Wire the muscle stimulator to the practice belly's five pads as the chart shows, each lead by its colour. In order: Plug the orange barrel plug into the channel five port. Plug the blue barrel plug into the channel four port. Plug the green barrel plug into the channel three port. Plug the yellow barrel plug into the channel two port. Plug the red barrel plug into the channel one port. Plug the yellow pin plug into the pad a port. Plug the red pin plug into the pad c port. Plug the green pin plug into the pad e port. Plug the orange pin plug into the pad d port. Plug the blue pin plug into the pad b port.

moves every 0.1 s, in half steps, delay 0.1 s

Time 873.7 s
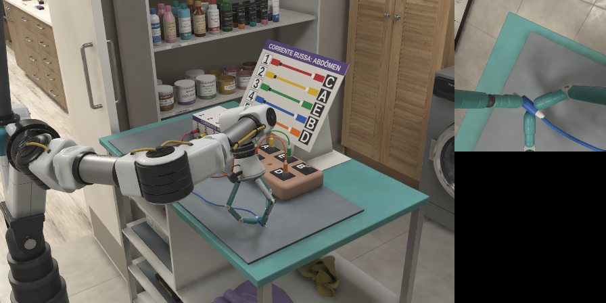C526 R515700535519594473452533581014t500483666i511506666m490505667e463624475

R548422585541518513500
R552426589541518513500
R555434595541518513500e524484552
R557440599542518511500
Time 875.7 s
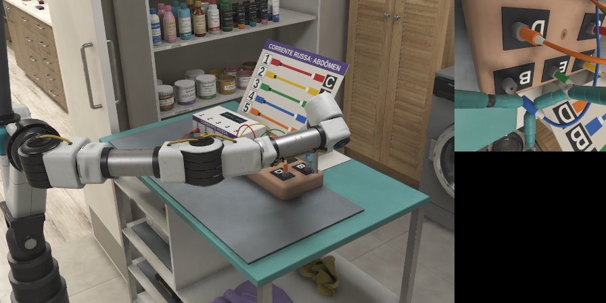C526 R552686607496577564496436577014t500483666i511506666m490505666e478637513

hold
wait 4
R494496500
R493496499
hold
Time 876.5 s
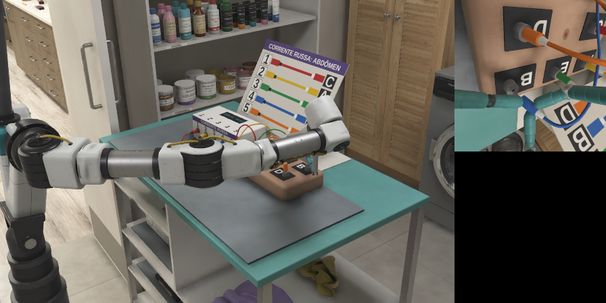C526 R552687607496577564496436576014t500483666i511506666m490505666e478638512

Ri488495493m512495493
hold
hold
hold
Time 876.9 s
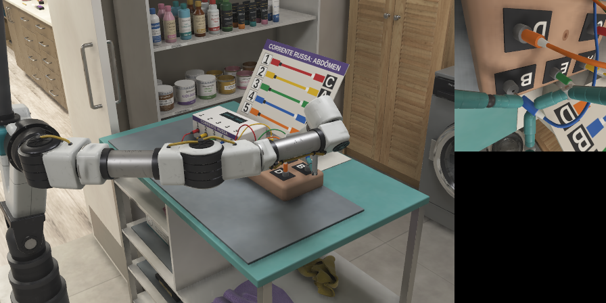C526 R552687607496577564496436576014t500483666i511506666m490505666e478638512

R497500503
R496502504
R496504504
R497504503
R496506501
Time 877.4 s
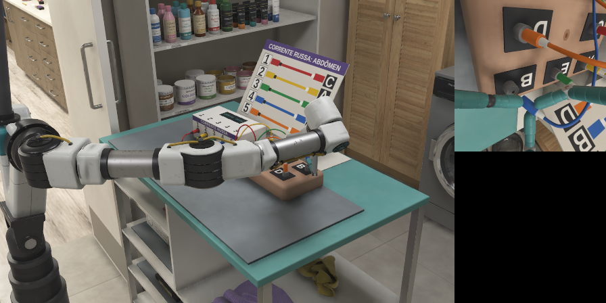C526 R552687607496577564496436577014t500483666i511506666m490505666e478638512

R496508501
hold
hold
hold
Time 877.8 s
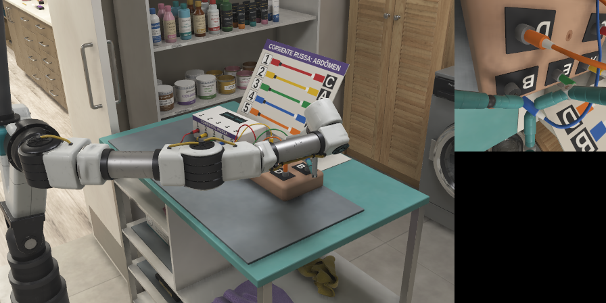C526 R552689607496577564496436576013t500484666i511506666m490505666e478639512

hold
R496500499492500500500
R496502496482500499500
R496502493473500499500t500506497i487494493m513495493
R496500493467500499500
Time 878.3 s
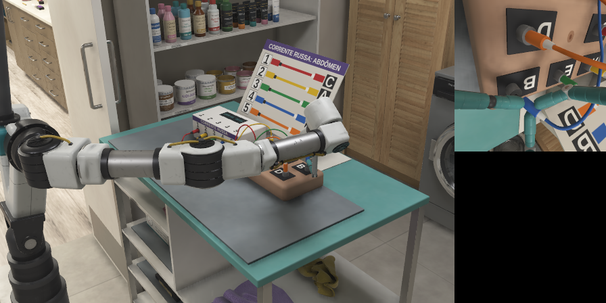C526 R552689607496579561496439579012t500485665i511506666m490505666e479638514

R496500490465502499500
R497498489463502497500
R499502487463502497500i489495494m512494494
R499504487466500497500t500501499m511494494
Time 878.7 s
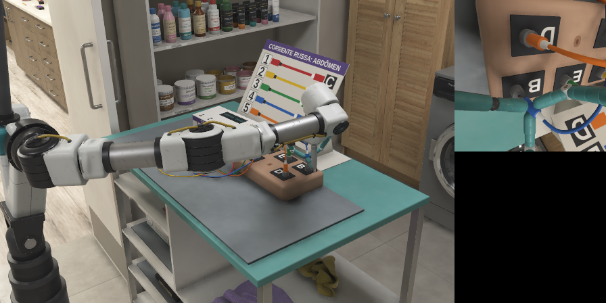C526 R552690605497589546495454589008t500490662i511505666m490505666e479632522

R497508492476500499500
R496510493i489496495
R497510494494500500500t500501500
hold
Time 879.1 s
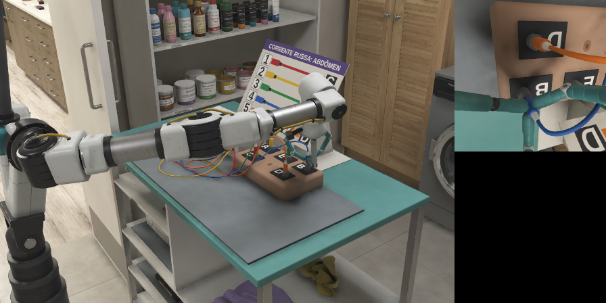C526 R552691603498595532495468595008t500491662i511503665m490503665e479629529

R497500497
R496496499
Rm511496495
Ri489497495
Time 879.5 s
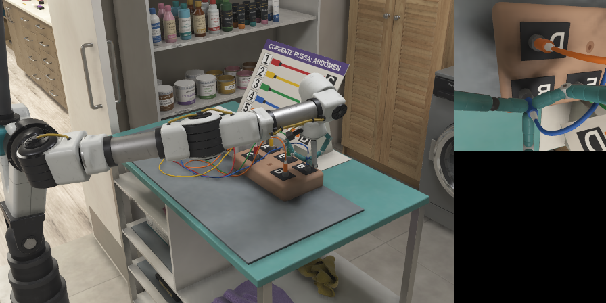C526 R552691602498595531495469595008t500490663i511503665m490503665e479629530

hold
Rt500502499
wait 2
R496498501t500507496i483494491m517493490
R497500503t500511493i479491487m522491486
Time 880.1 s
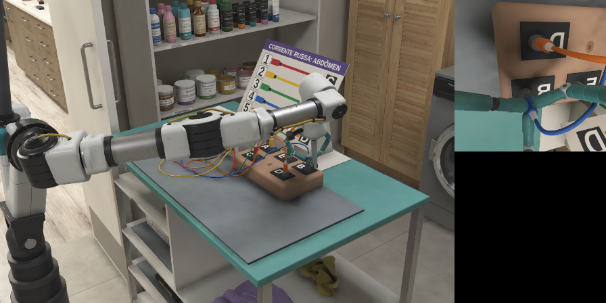C526 R552691602498595531495469595008t500490663i511503665m490503666e479629529

R496504501t500510492i478491486m522490485
R496510499t500509494
R496522496
R497534494t500508495m523490485
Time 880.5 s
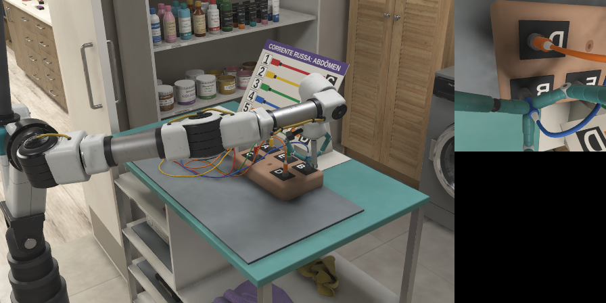C526 R552692603498595532495468595006t500493660i511504665m490504665e479629530

R497534494
Rt500506497i478489486
hold
Rt500507497m521488486
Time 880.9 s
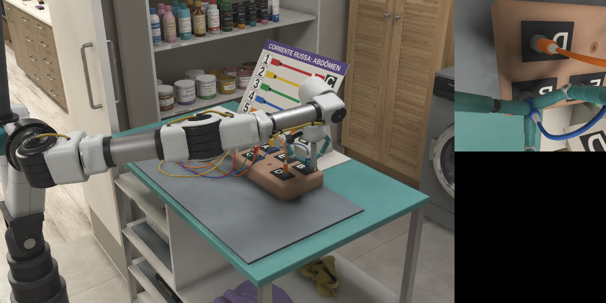C526 R552694603498595532495468595006t500493659i511504665m491505665e479631530

R496506499
R497496500
R497494500
hold
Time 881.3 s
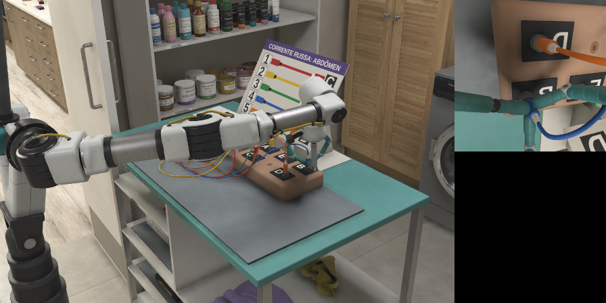C526 R552694603498595531495469595006t500493660i511504665m491504666e479630530

R496496499
hold
hold
Rt500504498i488495494m512494494
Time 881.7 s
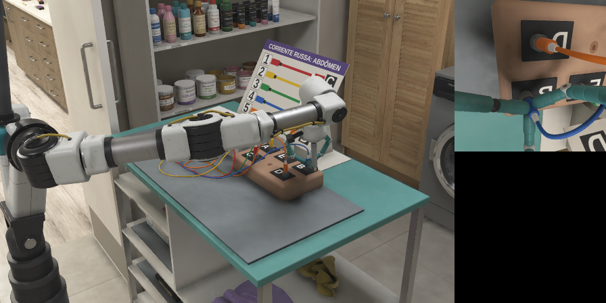C526 R552694603498595531495469595006t500492660i511503666m491504666e479630530

Rt500500499i499500500m501500500
Rt500499500i501500500m499500500
Rt500498500i501501500m499501500
Rt500498501i501501500m499501500
Rt500497500i501501500m498501500
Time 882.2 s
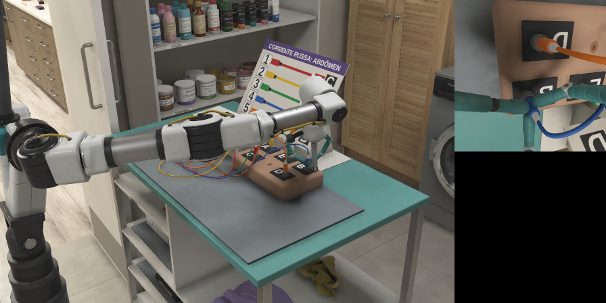C526 R553693602498595531495469595010t500491660i513504666m489505666e479630529

Rt500489503i509506500m490507500
Rt500486505i512509501m488508501
Rt500489505i508507501m491506501
Rt500494504
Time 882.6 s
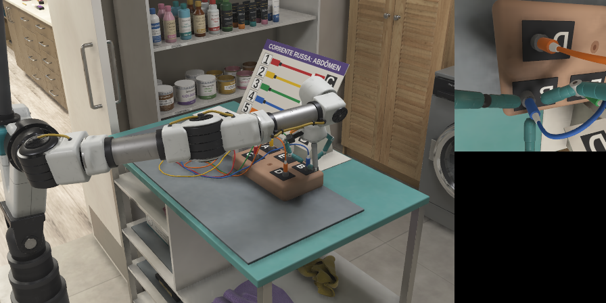C526 R553694602498595531495469595037t500477665i523513667m478512667e479630529

hold
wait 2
R494494500
R496488499
R496478496
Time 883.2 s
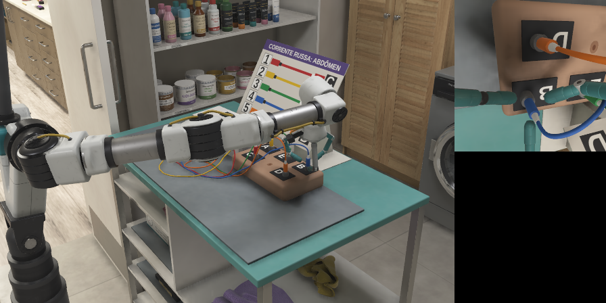C526 R552693603498595531495469595039t500474667i523513667m477513667e479630529

R496466484t500499500
R496454470
R497440452
R499426439
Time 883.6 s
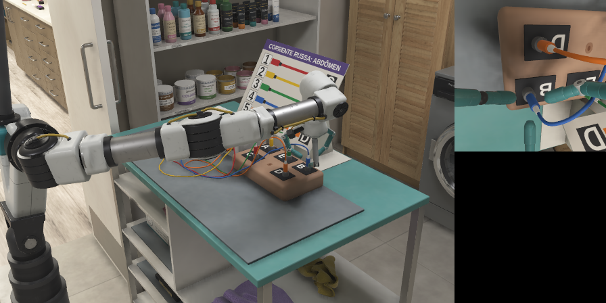C526 R553687598498595531495469595040t500473667i523513667m477513667e478627527

R499412434e493460476
R499402431
R497398432
R497402438
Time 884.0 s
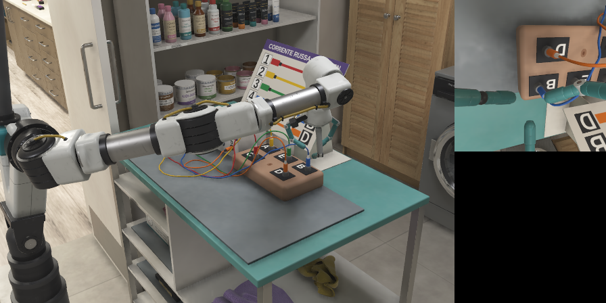C526 R553672587498595531495468595040t500473667i523513667m477513667e477619521

R496420451
R496444467
R496468482
hold
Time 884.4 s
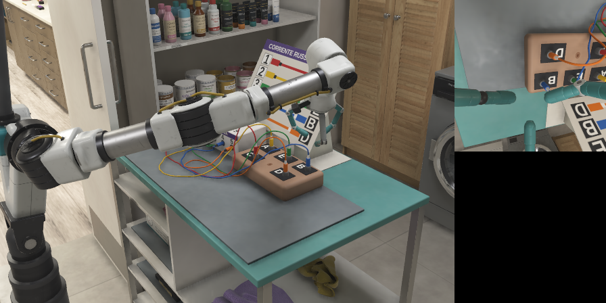C526 R554662581498595532495468595040t500473667i523513667m477513667e476615520

hold
hold
hold
hold
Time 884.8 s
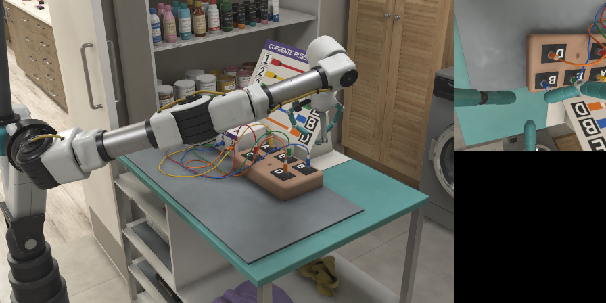C526 R554661580498595531495469595040t500473667i523513667m477513667e476615520

hold
hold
hold
hold
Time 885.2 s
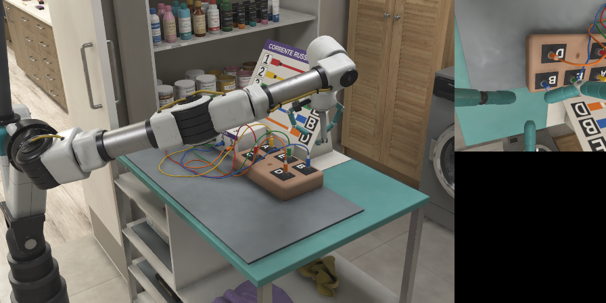C526 R554661580498595531495469595040t500473667i523513667m477513667e476615520

done
